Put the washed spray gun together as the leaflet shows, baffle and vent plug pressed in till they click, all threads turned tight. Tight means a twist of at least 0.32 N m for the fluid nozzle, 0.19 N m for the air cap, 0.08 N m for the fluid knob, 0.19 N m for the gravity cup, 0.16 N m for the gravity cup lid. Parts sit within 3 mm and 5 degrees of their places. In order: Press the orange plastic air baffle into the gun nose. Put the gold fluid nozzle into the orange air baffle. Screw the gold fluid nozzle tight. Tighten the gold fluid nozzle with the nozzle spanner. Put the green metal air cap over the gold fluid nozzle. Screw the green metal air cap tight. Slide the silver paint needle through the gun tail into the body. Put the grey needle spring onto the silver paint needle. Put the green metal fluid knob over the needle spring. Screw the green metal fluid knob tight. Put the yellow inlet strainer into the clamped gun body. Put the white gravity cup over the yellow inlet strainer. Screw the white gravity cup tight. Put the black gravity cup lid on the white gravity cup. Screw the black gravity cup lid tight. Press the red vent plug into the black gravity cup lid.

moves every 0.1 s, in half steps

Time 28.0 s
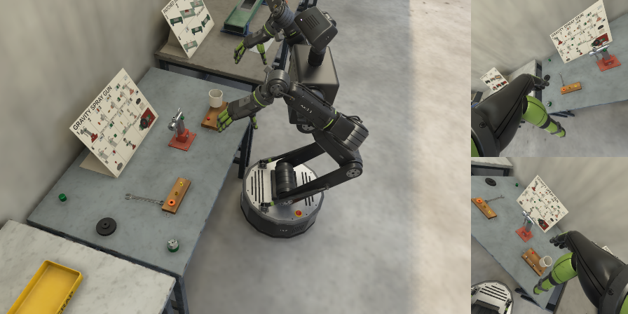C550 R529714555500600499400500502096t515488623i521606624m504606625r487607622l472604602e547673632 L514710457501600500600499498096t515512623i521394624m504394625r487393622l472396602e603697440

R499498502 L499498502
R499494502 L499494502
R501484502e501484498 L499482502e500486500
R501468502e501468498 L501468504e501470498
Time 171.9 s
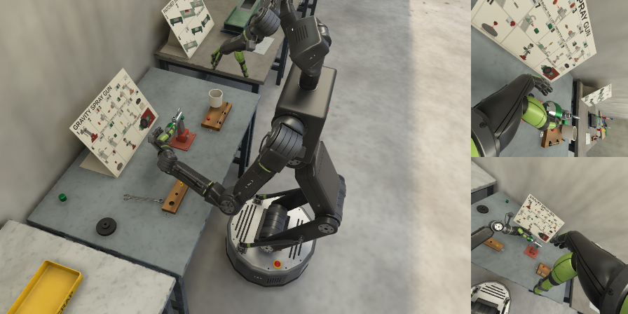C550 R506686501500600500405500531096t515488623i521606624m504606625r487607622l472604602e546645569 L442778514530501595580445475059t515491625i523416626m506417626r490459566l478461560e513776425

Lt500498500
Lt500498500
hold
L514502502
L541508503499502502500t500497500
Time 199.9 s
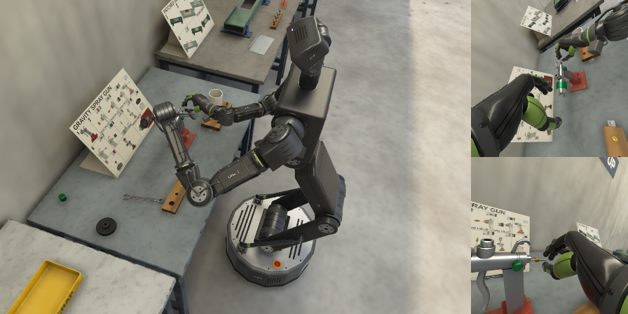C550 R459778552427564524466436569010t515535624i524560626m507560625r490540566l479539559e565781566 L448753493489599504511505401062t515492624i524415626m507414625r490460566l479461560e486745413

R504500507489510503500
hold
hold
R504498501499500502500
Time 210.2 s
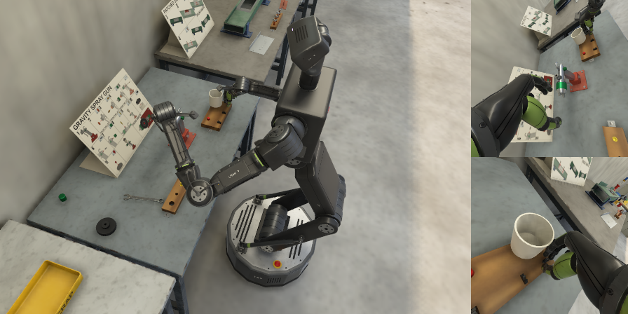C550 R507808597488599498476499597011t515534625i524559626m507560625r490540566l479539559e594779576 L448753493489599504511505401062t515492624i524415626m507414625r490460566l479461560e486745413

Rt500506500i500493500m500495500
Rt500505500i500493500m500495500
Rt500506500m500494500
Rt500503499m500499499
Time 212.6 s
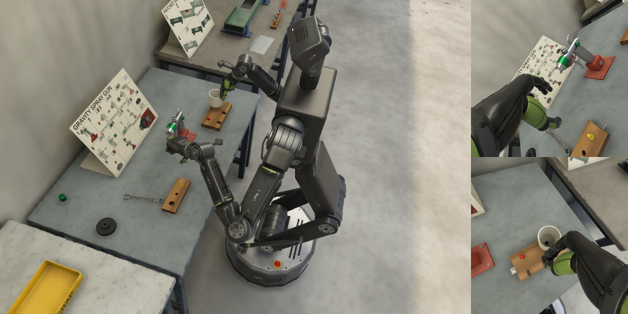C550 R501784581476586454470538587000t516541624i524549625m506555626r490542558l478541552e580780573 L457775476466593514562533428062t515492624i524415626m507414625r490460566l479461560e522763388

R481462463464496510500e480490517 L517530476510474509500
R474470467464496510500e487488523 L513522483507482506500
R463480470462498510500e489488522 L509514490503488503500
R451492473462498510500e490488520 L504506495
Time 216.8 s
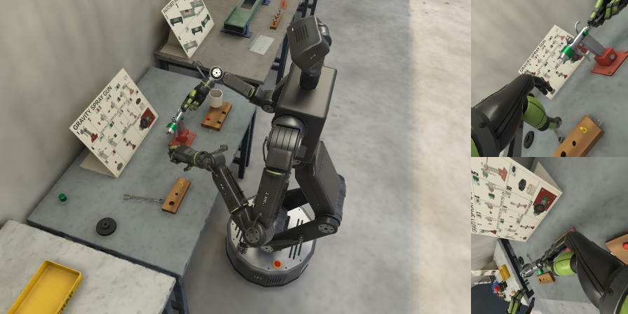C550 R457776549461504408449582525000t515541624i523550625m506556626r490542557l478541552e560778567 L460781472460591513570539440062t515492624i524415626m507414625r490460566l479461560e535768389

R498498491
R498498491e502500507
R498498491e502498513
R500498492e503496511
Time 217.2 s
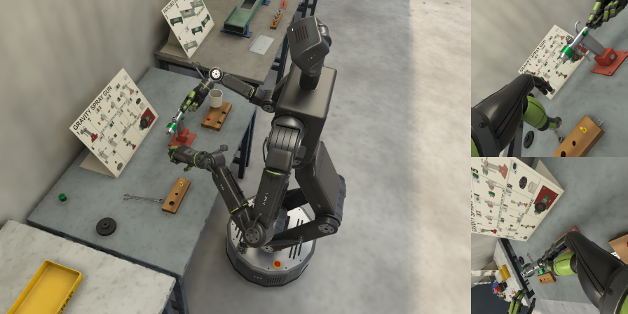C550 R456776547461504408449582525000t515541624i523550625m506556626r490542557l478541552e560778568 L460781472460591513570539440062t515492624i524415626m507414625r490460566l479461560e535769389

R500496492e504496509 L502496501
R498498491e502498507
R498498491
R498498491
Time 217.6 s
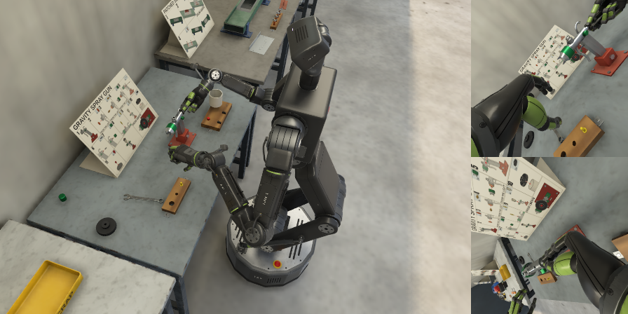C550 R455776545461504408449582525000t515541624i523550625m506556626r490542557l478541552e560777570 L460781472460591513570539440062t515492624i524415626m507414625r490460566l479461560e535768389

R499498489
R500498492
R504498501
hold
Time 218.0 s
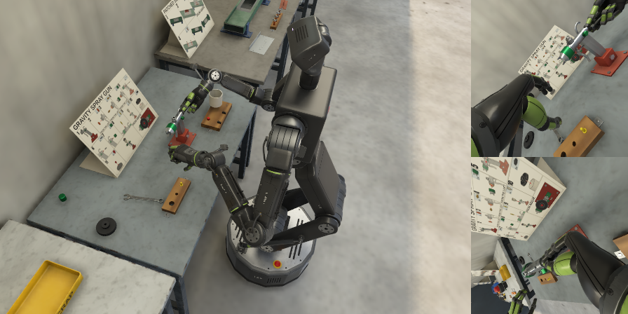C550 R455776545461504408449582525000t515541624i523550625m506555626r490542557l478541552e560777569 L460781472460591513570539440062t515492624i524415626m507414625r490460566l479461560e535768389

R502498501
hold
hold
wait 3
Rt500503499m500497498
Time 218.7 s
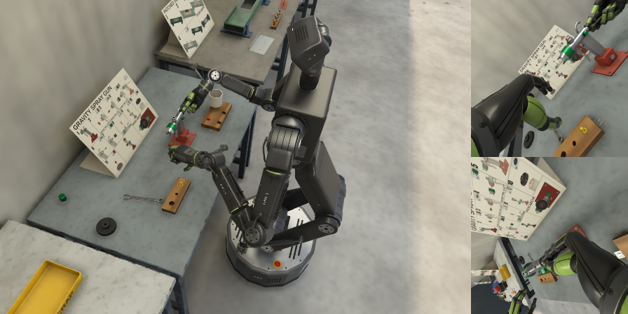C550 R455776545461504408449582525000t515541624i523550625m506556626r490542557l478541552e560777569 L460781472460591513570539440062t515492624i524415626m507414625r490460566l479461560e535768389

Rt500499500i500499500m500499500
Rt500498500i500502500m500502500
Rt500497500i500504500m500504500
Ri500504500m500503500
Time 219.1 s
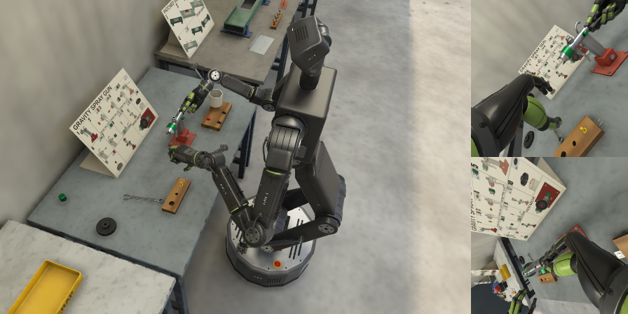C550 R455776545461504408449582525000t515538624i523549625m506558626r490542557l478541552e560777569 L460781472460591513570539440062t515492624i524415626m507414625r490460566l479461560e535768389

Ri500505500
Ri501507500
Ri501508500
Ri501508499
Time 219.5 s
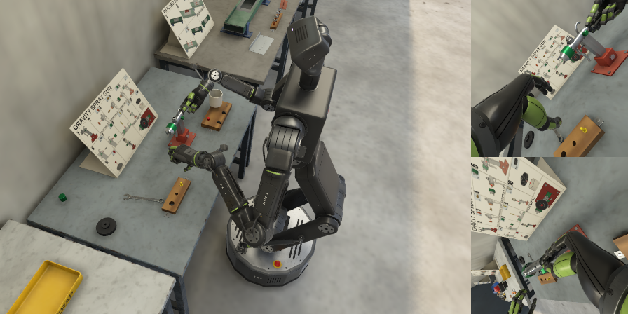C550 R455776545461504408449582525004t515537624i523554625m506559626r490542557l478541552e560777569 L460781472460591513570539440062t515492624i524415626m507414625r490460566l479461560e535768389

Ri500504500m500498500r500500502l500500502
Rt500497500i500503500m500501500l500498504
Rm500501499r500498506l500499503
Rl501498503
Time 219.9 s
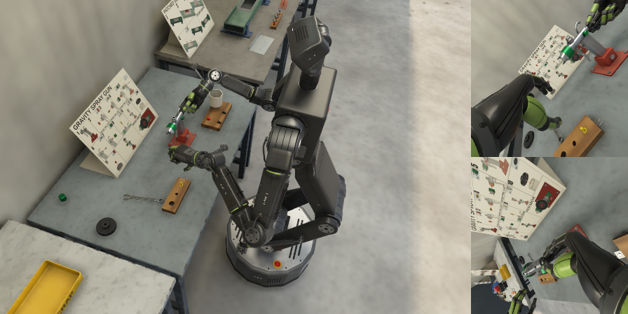C550 R455776545461504408449582525009t514535624i523559625m506560625r490542560l478540555e560777569 L460781472460591513570539440062t515492624i524415626m507414625r490460566l479461560e535768389

Rr500500503l501499503
Rt501497500i500502500m500502500r500500502
Rr500500502l500500502
hold
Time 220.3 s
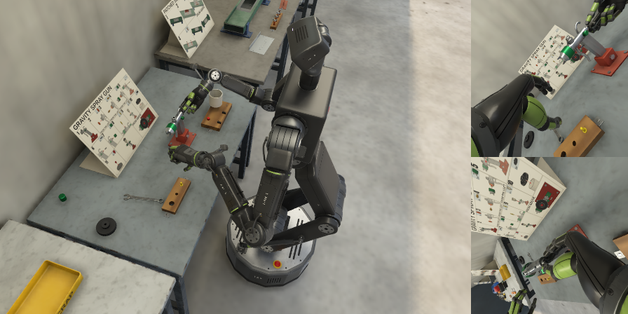C550 R455776545461504408449582525013t515533624i523560625m506561625r490541564l479539558e560777569 L460781472460591513570539440062t515492624i524415626m507414625r490460566l479461560e535768389

Rt500499500r500500502
Rt500498500i500502500m500502500
R504498501
R505498506t500499500
R504498507
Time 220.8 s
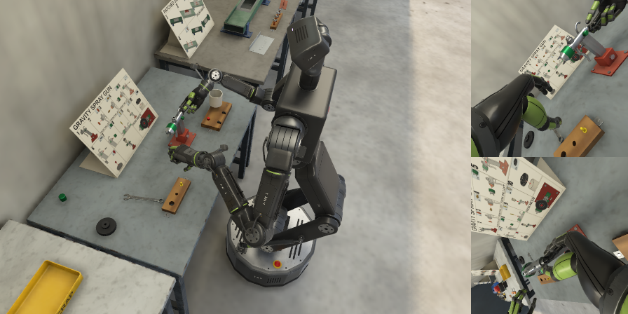C550 R455776546461504408449582525018t515530624i523563625m506564625r490541566l478539559e560777569 L460781472460591513570539440062t515492624i524415626m507414625r490460566l479461560e535768389

R507498512
R509496519
R512492531502500501500t500499500
R517486542506500500500
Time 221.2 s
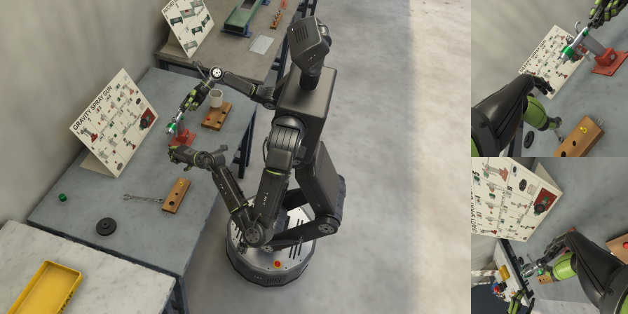C550 R457776549461504408449582526018t515530624i523563625m506564625r490541566l478539559e561777572 L460781472460591513570539440062t515492624i524415626m507414625r490460566l479461560e535768389

R524476559511498497500t500498500i500502500m500501500
R529466571516498494500
R533456578521498493500t500498500i500503500m500503500
R538452584524496495500
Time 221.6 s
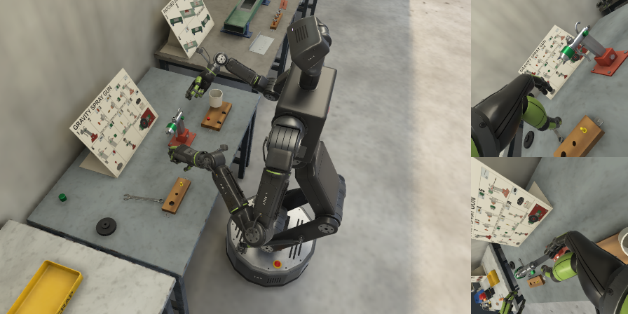C550 R464768566463519409452580537023t515528624i523566625m506566625r490541566l478539559e563772582 L460781472460591513570539440062t515492624i524415626m507414625r490460566l479461560e535768389

R538448586525496493500t500498500i500502500m500503500
R538450584525496493500t500498500
R538448584525496493500t500497500i500502500m500502500
R538448584525496493500
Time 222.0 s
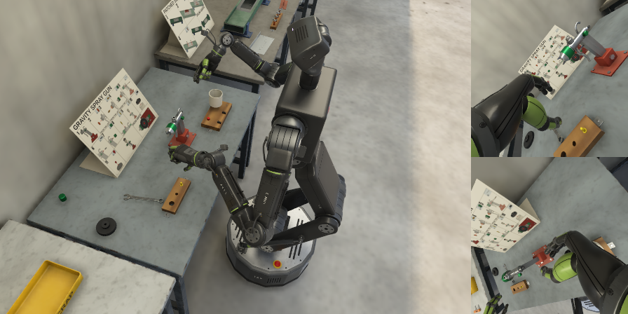C550 R472758585466538414455574550028t515525624i523568625m506568625r490541566l478539559e564762595 L460781472460591513570539440062t515492624i524415626m507414625r490460566l479461560e535768389

R536448585525496493500t500497500i500503500m500503500
R536448583525496493500
R537448581525496493500t500497500i500503500m500503500e515438550
R539448582525498493500e520430552
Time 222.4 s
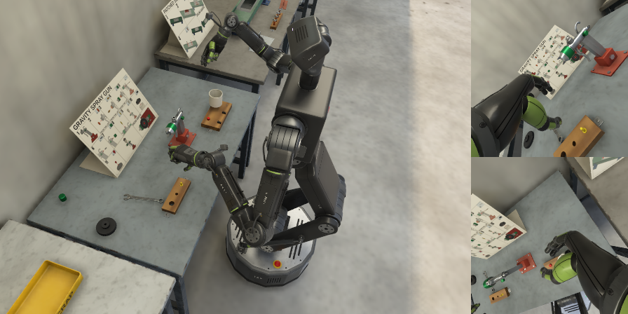C550 R480748604471555422458566562034t515523624i523571625m506572625r490541566l478539559e566750606 L460781472460591513570539440062t515492624i524415626m507414625r490460566l479461560e535768389

R536452577523498494500t500498500i500502500m500502500e523432544
R532458570520498495500e522434538
R524468553516498494500t500499500i500501500e514452525
R517476534511498497500
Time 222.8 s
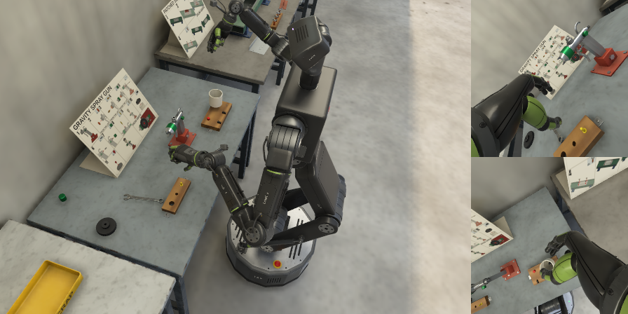C550 R487741618475566430460559570037t515521624i523573625m506573625r490541566l478539559e571736614 L460781472460591513570539440062t515492624i524415626m507414625r490460566l479461560e535768389

R510486517507500498500
R505492506
hold
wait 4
R499498496
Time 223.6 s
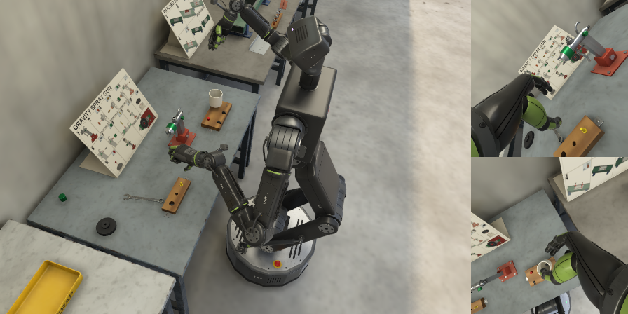C550 R488740620475568431460558571037t514521624i523573625m506573625r490541566l478539559e571735615 L460781472460591513570539440062t515492624i524415626m507414625r490460566l479461560e535769389

hold
hold
R501496496
hold
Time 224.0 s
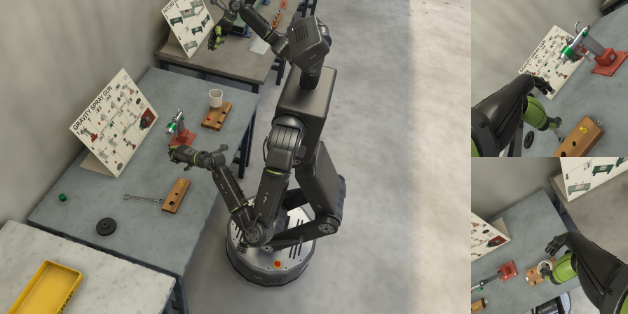C550 R487740619475568431460558571037t514521624i523573625m506573625r490541566l478539559e571735615 L460781472460591513570539440062t515492624i524415626m507414625r490460566l479461560e535769389

hold
B501500504
B502501511
B504502519
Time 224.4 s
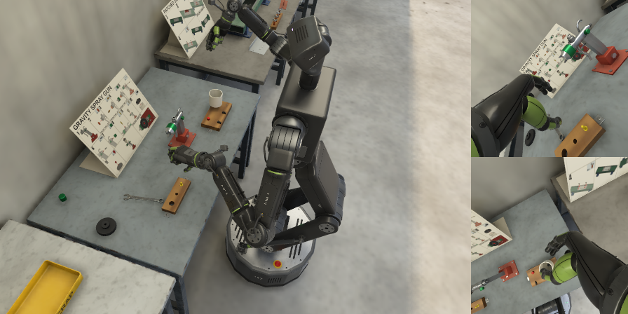C550 R484740617477568430459558570037t514521624i523573625m506573625r490541566l478539559e568735615 L460781470460591512571539442062t515492624i524415626m507414625r490460566l479461560e536769389

B506502526
B508503534
R501498498 B509504541
B510505548
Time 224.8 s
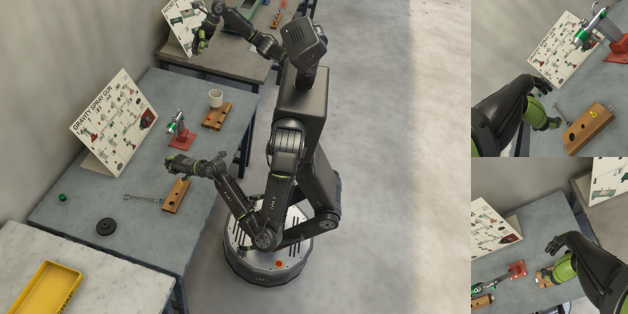C550 R466740606484568428451558565037t514521624i523573625m506573625r490541566l478539559e553735613 L458781456459591508577539450062t515492624i524415626m507414625r490460566l479461560e542769385

B512505554
B513505560
B514506565
B515507570
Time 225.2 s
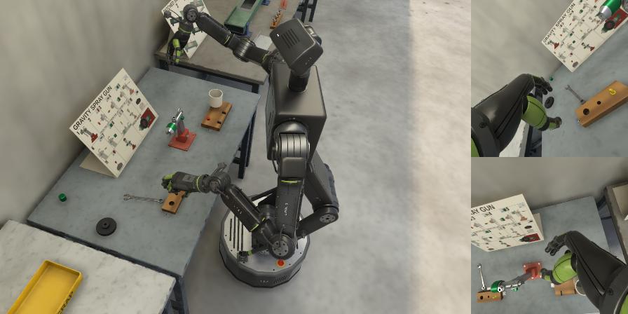C550 R440740582498568427440558555037t514521624i523573625m506573625r490541566l478539559e525735606 L460781434458591500585539465062t515492624i524415626m507414625r490460566l479461560e555769379

B516507574
B517508578
B517508579
B517508581
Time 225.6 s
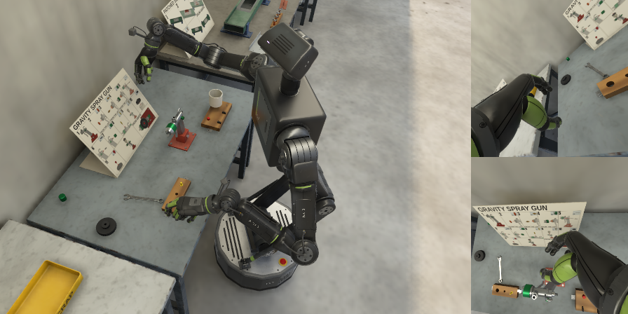C550 R416740551513568428430558542037t514521624i523573625m506573625r490541566l478539559e491735589 L466781410459591491590539483062t515492624i524415626m507414625r490460566l479461560e572768375

B518508583
B518508584
B518508584
B517508582
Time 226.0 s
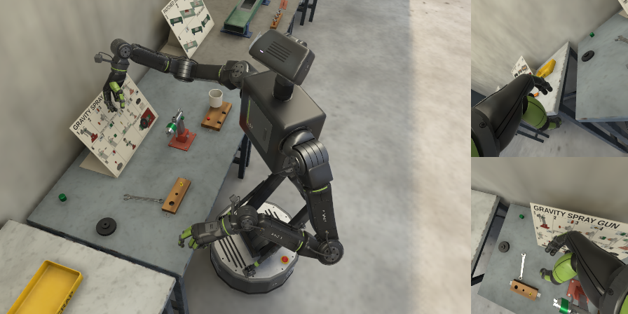C550 R395740501533568434421558520037t514521624i523573625m506573625r490541566l478539559e460735562 L483781380463591480591539509062t515492624i524415626m507414625r490460566l479461560e592768376

B517508580
R504496499499500502500 B517508579
B517508575
B515507571
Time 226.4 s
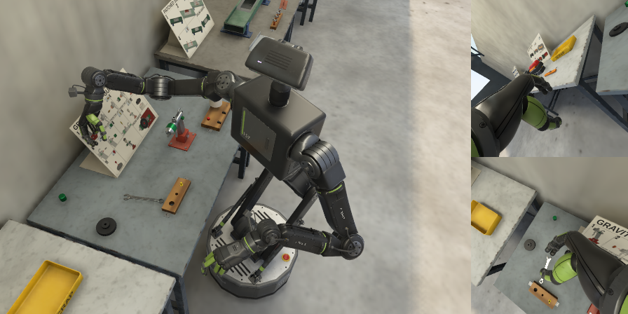C550 R389740457547568444418558501037t514521624i523573625m506573625r490541566l478539559e437735531 L503781359469591472587539530062t515492624i524415626m507414625r490460566l479461560e610768381

B514506566
B513506561
B512505555
B511504549
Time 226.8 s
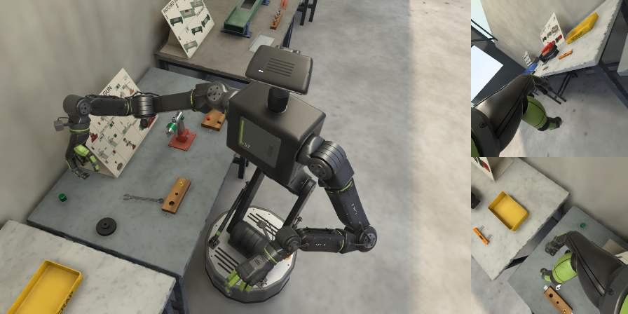C550 R392740423556568453419557487037t514521624i523573625m506573625r490541566l478539559e425735503 L521781347474591467580539545062t515492624i524415626m507414625r490460566l479461560e623768388

B509504542
B508504536
B506503528
B504501520
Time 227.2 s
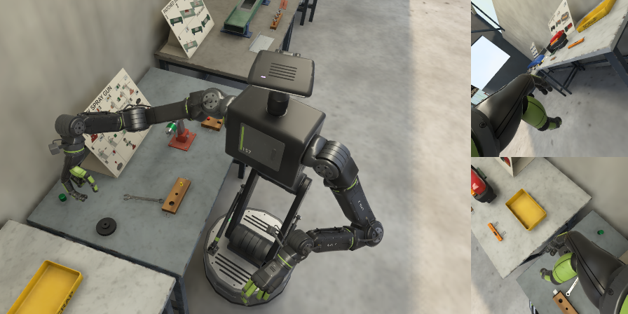C550 R396740404561568459421557479037t514521624i523573625m506573625r490541566l478539559e421735486 L532781341477591465575539553062t515492624i524415626m507414625r490460566l479461560e630768393

B503501512
B501500505
hold
hold
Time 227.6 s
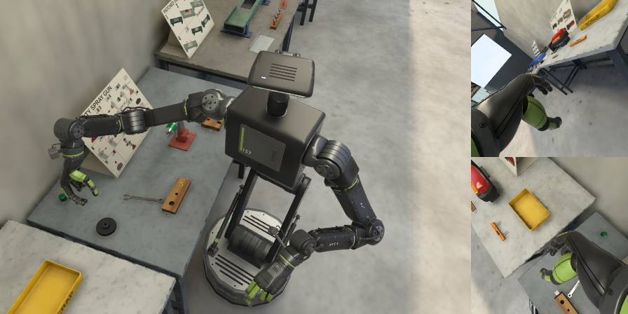C550 R397740402561568460421557478037t514521624i523573625m506573625r490541566l478539559e420735482 L533781341478591464574539554062t515492624i524415626m507414625r490460566l479461560e631768395

hold
hold
hold
R496504505501500502500
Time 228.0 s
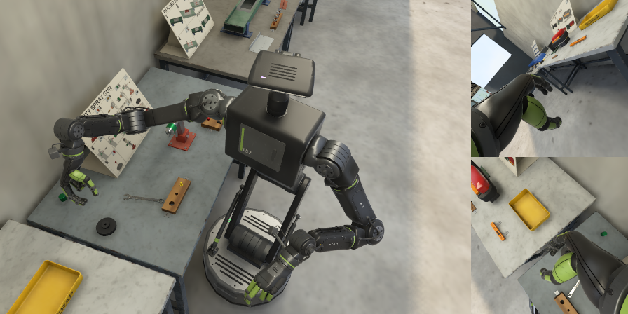C550 R396740402561568460421557478037t514521624i523573625m506573625r490541566l478539559e420735482 L533781341478591464574539554062t515492624i524415626m507414625r490460566l479461560e631769394

R488512513503500505500
R474524524505498510500
R463536533508498515500
R453548540510498517500
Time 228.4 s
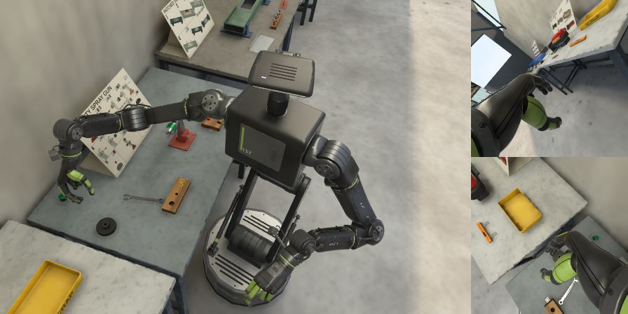C550 R389747407556575464417552479037t514521624i523573625m506573625r490541566l478539559e420735486 L533781341478591464574539554062t515492624i524415626m507414625r490460566l479461560e631769394

R445554545511498520500
R442558548512498522500
R442558548514498523500
R442558548512498522500
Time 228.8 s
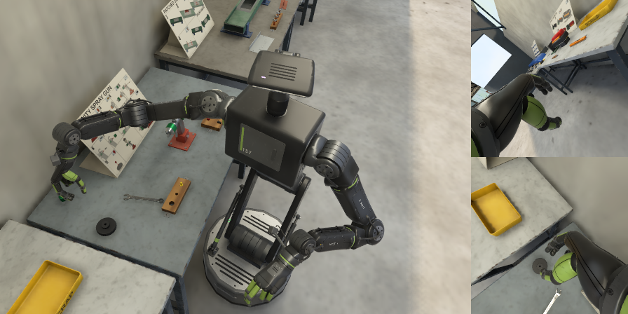C550 R376761418544586473410540482037t514521624i523573625m506573625r490541566l478539559e421735493 L533781341478591464574539554062t515492624i524415626m507414625r490460566l479461560e631769394

R445558546512498522500
R444560548512498522500
R443558546512498522500
R442558548512498522500
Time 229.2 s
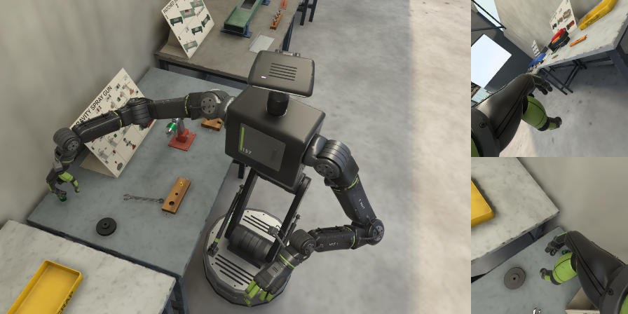C550 R364773427531593481406529484037t514521624i523573625m506573625r490541566l478539559e422736497 L533781341478591464574539554062t515492624i524415626m507414625r490460566l479461560e631768394

R445558546512498522500
R445558546512498522500
R443558546512498524500
R443560546512498524500
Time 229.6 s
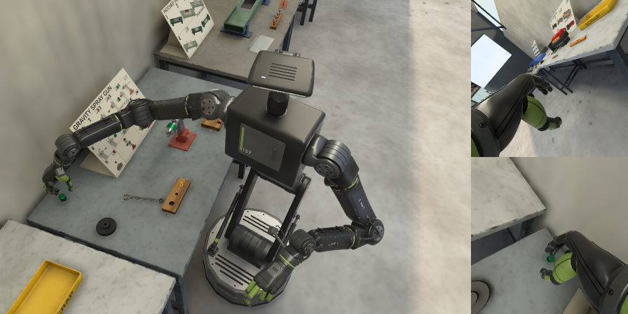C550 R349788439514599491402513484037t514521624i523573625m506573625r490541566l478539559e424738499 L533781341478591464574539554062t515492624i524415626m507414625r490460566l479461560e631769394

R447560545512498522500
R455560539511498520500
R464556529508500515500
R476550518505500510500
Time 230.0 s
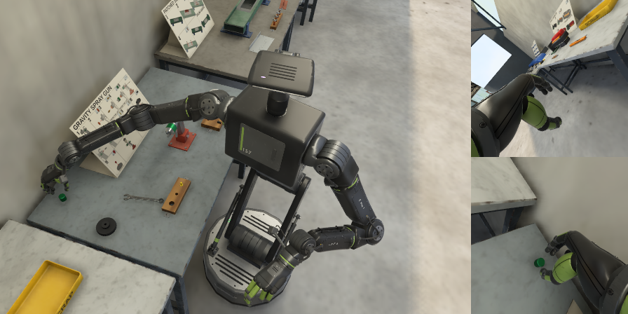C550 R339802448502600499401502483037t514521624i523573625m506573625r490541566l478539559e425742496 L533781341478591464574539554062t515492624i524415626m507414625r490460566l479461560e631768394

R487540509502500507500
R497528503501500504500
R502516501
hold
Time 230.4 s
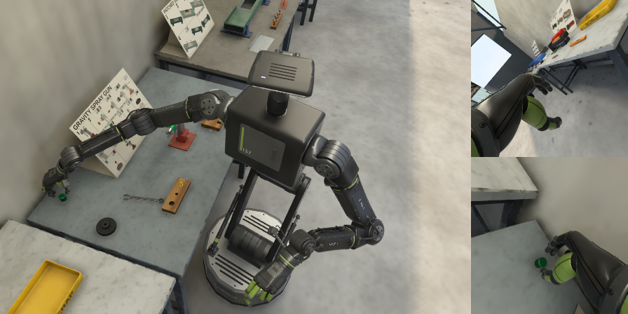C550 R338808448500600500401500483037t514521624i523573625m506573625r490541566l478539559e426745493 L533781341478591464574539554062t515492624i524415626m507414625r490460566l479461560e631768394

R502498501
hold
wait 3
R501504502
R499512502
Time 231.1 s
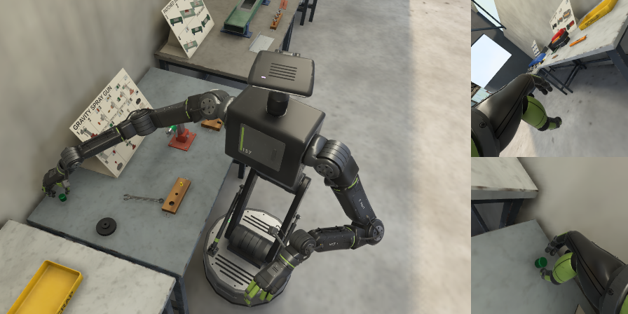C550 R337809449500600500401500483037t514521624i523573625m506573625r490541566l478539559e426745492 L533781341478591464574539554062t515492624i524415626m507414625r490460566l479461560e631768394

R499520502
R499524502
R502522501
R502516501
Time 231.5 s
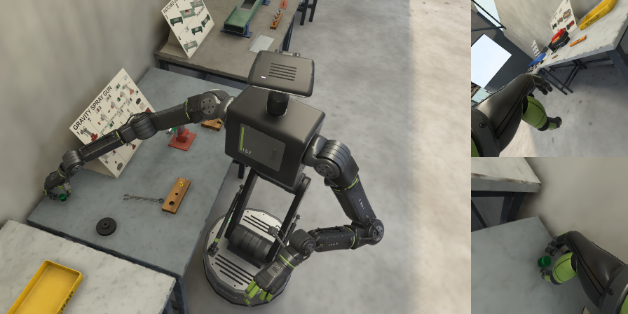C550 R337814449500600500401500483037t514521624i523573625m506573625r490541566l478539559e426747489 L533781341478591464574539554062t515492624i524415626m507414625r490460566l479461560e631769394

hold
R502500501
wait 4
R502494501
hold
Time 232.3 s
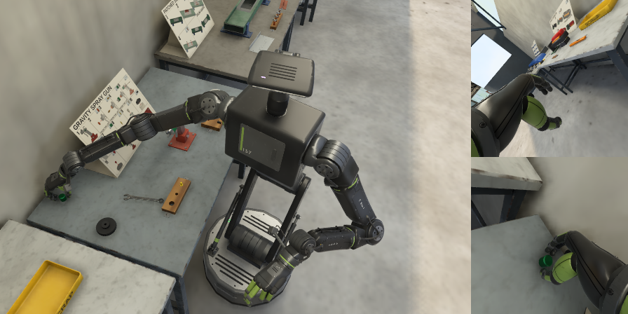C550 R337815449500600500401500483037t514521624i523573625m506573625r490541566l478539559e426747488 L533781341478591464574539554062t515492624i524415626m507414625r490460566l479461560e631769394

R502494501
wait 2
Rt501505500i500496500m500495500
hold
Rt500505500i500496500m500495500
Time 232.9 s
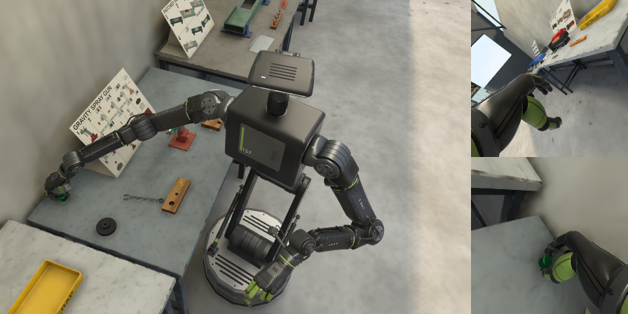C550 R337815449500600500401500483029t515525624i523569625m506569625r490541566l478539559e426747488 L533781341478591464574539554062t515492624i524415626m507414625r490460566l479461560e631769394

Rt500504500i500496500m500495500
Rt500504500i500496500m500495500
Rt500504500i500496500m500495500
Rt500504500i500496500m500495500
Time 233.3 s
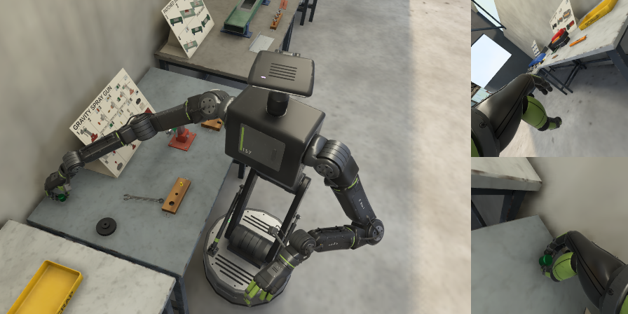C550 R337815449500600500401500483021t515529624i523565625m506564625r490541566l478539559e426747488 L533781341478591464574539554062t515492624i524415626m507414625r490460566l479461560e631769394

Rt500499500i500495500m500501500
Rt500504499i500499500m500498499r500500499
Rt501513496i499496498m500495497r500500497l501500498
Rt502519494i499494497m499492497
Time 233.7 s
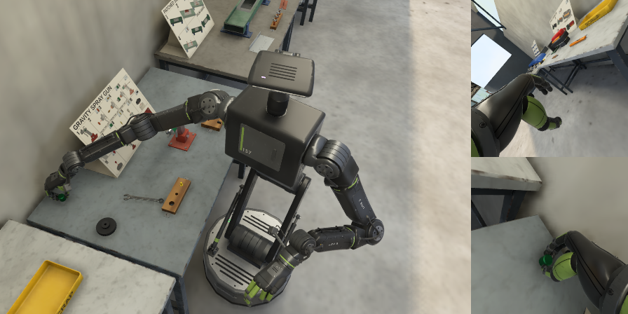C550 R337815449500600500401500483018t515530624i523564625m507562625r490541564l479539558e426747488 L533781341478591464574539554062t515492624i524415626m507414625r490460566l479461560e631769394

Rt501513496i499494498m499494498r500500497l501501497
Rt501513496i499493498m500493498r500500497
Rr500500497l501501498
Ri499492498r500500497l500500498
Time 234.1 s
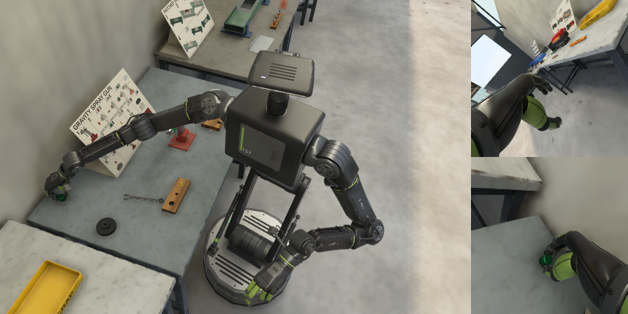C550 R337815449500600500401500483017t515531624i523564625m507562625r490541561l479540555e426747488 L533781341478591464574539554062t515492624i524415626m507414625r490460566l479461560e631768394

Rt501513496l500500498
Rt501514496r500501497l500500498
R502494501m499493497l500501498
R502490501t501515496i499492498m499492497r500501497l500501498
